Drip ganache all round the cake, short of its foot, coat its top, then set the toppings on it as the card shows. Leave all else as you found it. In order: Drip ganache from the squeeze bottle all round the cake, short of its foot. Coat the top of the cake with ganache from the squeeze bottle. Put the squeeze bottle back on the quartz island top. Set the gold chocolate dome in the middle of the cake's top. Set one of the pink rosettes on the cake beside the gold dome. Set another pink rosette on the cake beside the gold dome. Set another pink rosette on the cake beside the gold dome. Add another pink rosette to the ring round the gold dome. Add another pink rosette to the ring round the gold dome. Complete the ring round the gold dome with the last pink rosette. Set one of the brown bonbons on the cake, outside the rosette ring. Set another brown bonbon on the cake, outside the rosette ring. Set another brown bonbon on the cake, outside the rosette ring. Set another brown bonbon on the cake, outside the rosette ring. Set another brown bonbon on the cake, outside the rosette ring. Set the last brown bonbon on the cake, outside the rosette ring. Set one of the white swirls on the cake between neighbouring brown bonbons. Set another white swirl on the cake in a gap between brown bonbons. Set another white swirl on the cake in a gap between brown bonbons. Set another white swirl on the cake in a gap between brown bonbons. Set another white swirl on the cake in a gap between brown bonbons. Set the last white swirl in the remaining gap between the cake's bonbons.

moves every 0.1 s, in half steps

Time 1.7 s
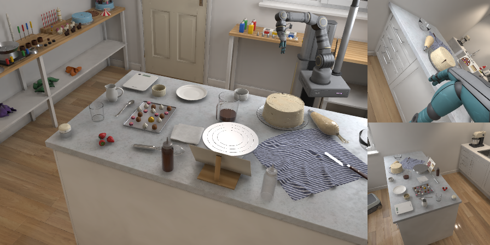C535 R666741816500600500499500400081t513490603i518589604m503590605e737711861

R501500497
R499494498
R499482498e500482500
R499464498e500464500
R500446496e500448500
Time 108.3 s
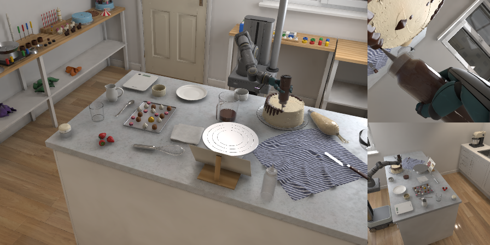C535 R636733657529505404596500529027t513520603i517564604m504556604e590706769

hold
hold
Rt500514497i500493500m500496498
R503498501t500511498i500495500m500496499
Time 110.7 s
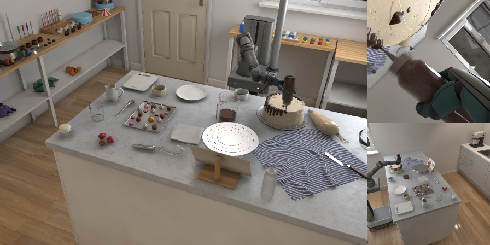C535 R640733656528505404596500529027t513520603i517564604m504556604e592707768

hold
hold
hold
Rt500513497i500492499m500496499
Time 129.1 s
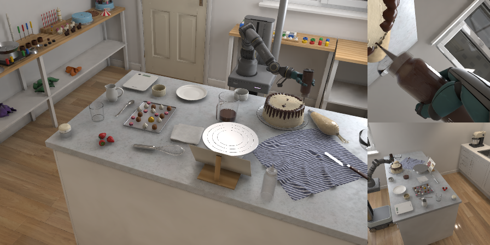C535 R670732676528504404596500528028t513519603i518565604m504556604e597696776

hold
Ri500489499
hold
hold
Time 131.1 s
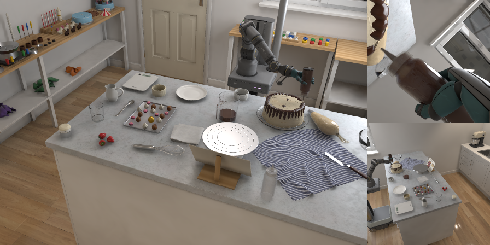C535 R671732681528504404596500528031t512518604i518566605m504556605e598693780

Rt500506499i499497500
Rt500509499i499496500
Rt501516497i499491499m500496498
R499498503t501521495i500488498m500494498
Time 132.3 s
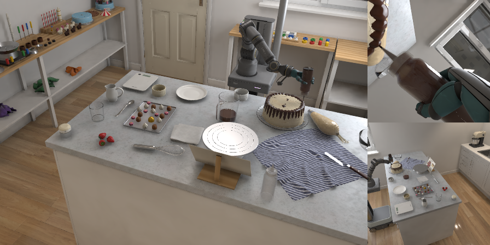C535 R671732681528504404596500528027t513520603i517563604m503555604e598693780

hold
hold
hold
Rt500514497i500493500m500496499
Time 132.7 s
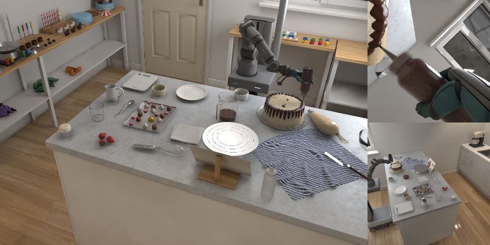C535 R671732681528504404596500528027t513520603i517563604m503555604e598693780

R497498503t500511498i500495500m500497499
R496496519t500509499i500496500m500498499
R492496536t500507499i500496500
R491496535t500507499i500497500m500499499
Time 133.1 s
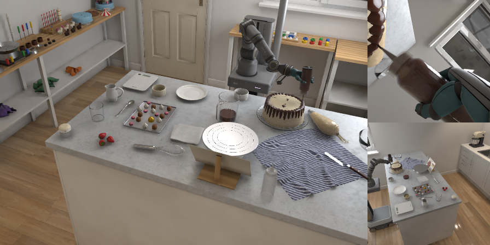C535 R671732684528504404596500528029t513518604i518565604m503556604e598692782

R493498523t500507499m500499500
Rt500506499i500497500
Rm500499500
hold
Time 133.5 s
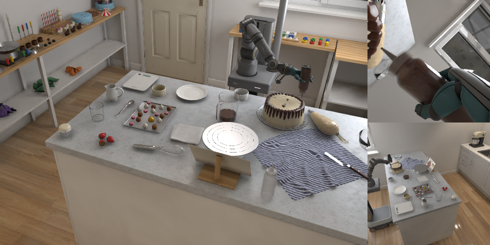C535 R671732686528504404596500528031t513518604i518566604m503556604e598690784

R498498501
Rt500508499
Rt500515497i499491499m500496499
R496498500t501518496i499489499m500495498
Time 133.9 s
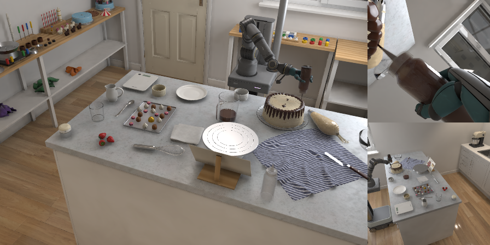C535 R671732686528504404596500528029t513519603i518565604m503556604e598690784

hold
hold
hold
hold
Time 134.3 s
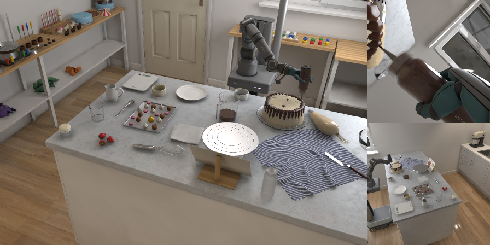C535 R670732686528504404596500528027t513520603i517564604m503555604e598690784

hold
Rt500513498i500493500m500497500
R498498505t499510499i500495500m500498500
R491498519t499508499i500496500m500499500
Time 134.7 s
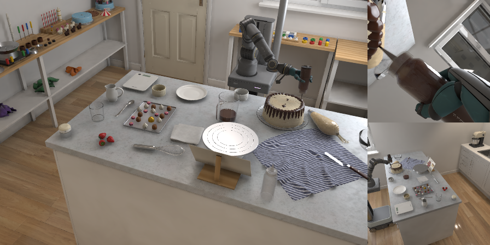C535 R670732686528504404596500528029t512518604i518565605m503556604e598690784

R485498535t499508499i500496500
R487498534t500507499i500497500
Rm500499500
R495498509t500506499
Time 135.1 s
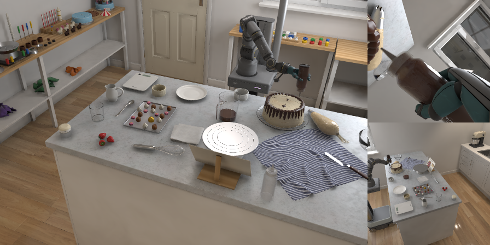C535 R669732691528504404596500528030t512518604i518566605m503556605e599688788

Ri500497500
hold
Rt500506500
Rt500509499i499496500
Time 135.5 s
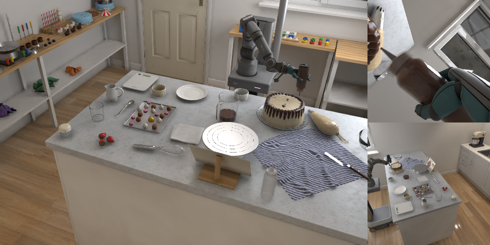C535 R669732691528504404596500528031t512517604i518566605m503556605e599688788

Rt501515497i499491499m501496498
Rt501519495i499489498m501495498
hold
Rt501517496i500490499
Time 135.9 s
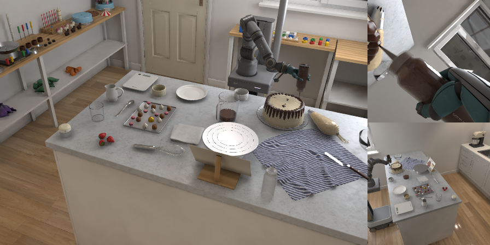C535 R669732691528504404596500528026t513520603i517563604m504556604e599688788

hold
hold
hold
Rt500512498i499493500m500497499
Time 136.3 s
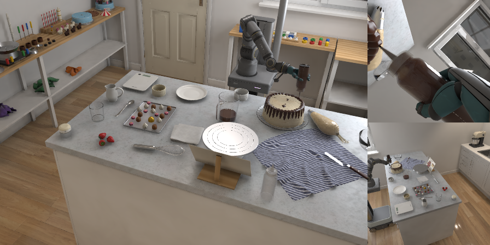C535 R669732691528504404596500528027t513520603i518564604m504556604e599688788

R495498504t500509499i499495500
R487498519t500508499i499496500m499498500
R477498532t500507499i500496500m499499500
R478496529t500507499i500497500
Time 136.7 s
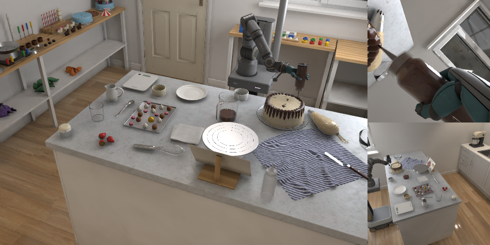C535 R667732694528504404596500528030t513518604i518565604m503556604e600686791

Rt500506500
R492498508i500497500m500499500
hold
Rt500507499i500498500
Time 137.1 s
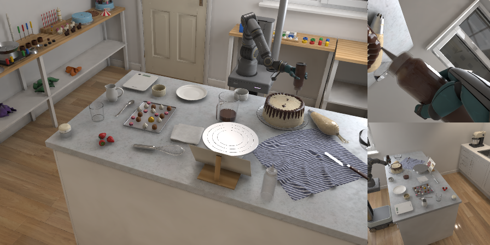C535 R666732695528504404596500528031t513517604i518566605m503556605e601685793

Rm500499500
Rt500509498i499496500
Rt500516497i499491500m500496499
R497498499t501519496i499488499m500495498
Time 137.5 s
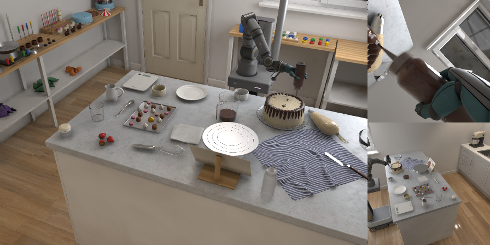C535 R666732695528504404596500528029t513519604i517566605m503556605e601685793

hold
Rt501517496
hold
hold
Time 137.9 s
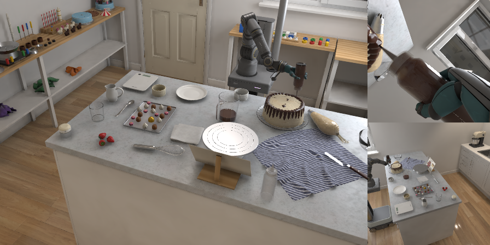C535 R666732695528504404596500528027t513520603i517564604m503555604e601685793

hold
Rt500513498i500492499m500497499
R496498502t500510499i500494500m500498500
R484498514t499508499i500496500
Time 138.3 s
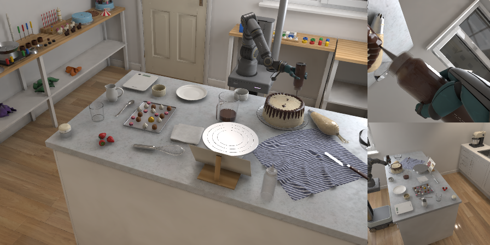C535 R665732695528504404596500528029t513518604i517564604m503556604e601685793

R471498524t499508499i500497500m500499500
R473498523t499507499
R481498515i500497500m500499499
Rt500506499
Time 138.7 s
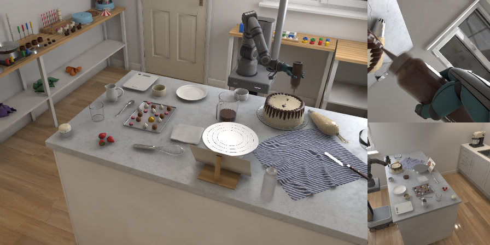C535 R662732698528504404596500528031t512518604i517566605m503556604e602684797

hold
Rm500499500
Ri500497500
Rt500509499i500495500
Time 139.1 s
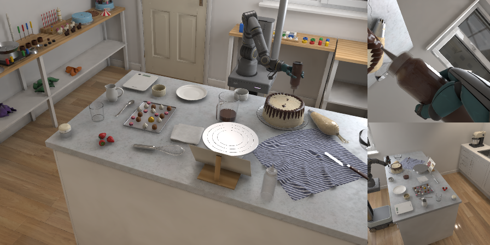C535 R662732698528504404596500528031t513517604i518566605m503557605e603683797

Rt500515497i500491499m500496499
R497498499t501519496i499489499m501495499
hold
Rt501517496m500495498
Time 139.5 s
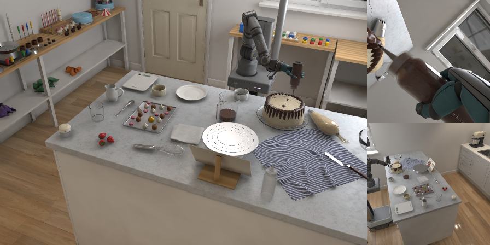C535 R662732698528504404596500528028t513520603i517564604m504556605e603684797

Ri500490499
hold
hold
Rt500512498i500493500m500498500
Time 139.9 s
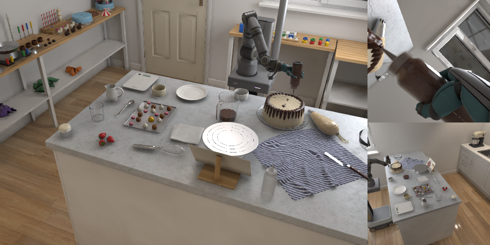C535 R662732698528504404596500528027t513520603i518564604m503555604e602684797

R496498502t500510499i499494500
R481498511t500508499i499496500m500499500
R467498519t500507499
R467500519i500496500m500499500
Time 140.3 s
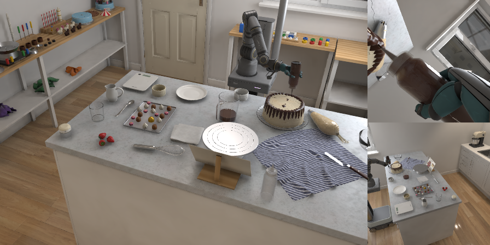C535 R659732700528504404596500528030t512518604i517565605m503556605e603683799

Rt500507499i500497500
Rt500507499
Ri500497500m500499500
Rt500506499
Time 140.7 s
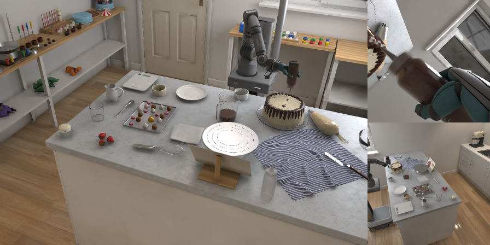C535 R657732701528504404596500528031t513518604i518566605m503556605e604682801

Ri500497500
Rt500509499i500496500m500499499
Rt501515497i500491499m500496498
Rt501519496i499489499m500495498
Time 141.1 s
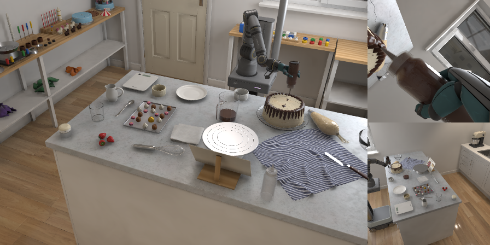C535 R657732701528504404596500528029t513519604i518565605m503556604e604682801

hold
Ri499490499
hold
hold
